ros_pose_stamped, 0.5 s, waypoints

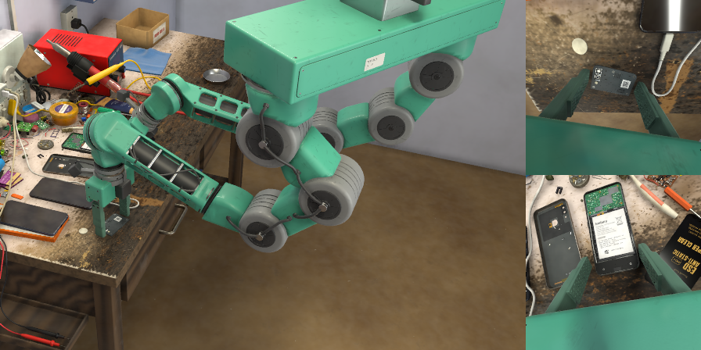R 559 260 13, 50 39 -77, 61 -79 0, 80. L 307 414 8, 0 0 -100, 37 -93 0, 76. Base. Camera -780 998 1051, 58 -56 -59, -64 -76 8
right_pose: {position: {x: 0.5593, y: 0.2604, z: 0.0134}, orientation: {x: -0.891, y: -0.304, z: -0.318, w: 0.109}}
right_gripper: {position: 0.0804}
left_pose: {position: {x: 0.3069, y: 0.4138, z: 0.0082}, orientation: {x: 0.982, y: 0.189, z: -0.001, w: 0.000}}
left_gripper: {position: 0.0765}
base: {forward: 0.0000, left: 0.0000, turn_left: 0.000}

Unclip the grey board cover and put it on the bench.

right_pose: {position: {x: 0.5527, y: 0.2514, z: 0.0725}, orientation: {x: -0.893, y: -0.304, z: -0.316, w: 0.107}}
right_gripper: {position: 0.1040}
left_pose: {position: {x: 0.3251, y: 0.4226, z: 0.0644}, orientation: {x: 0.981, y: 0.195, z: 0.000, w: 0.001}}
left_gripper: {position: 0.1040}
base: {forward: -0.0002, left: 0.0001, turn_left: 0.000}
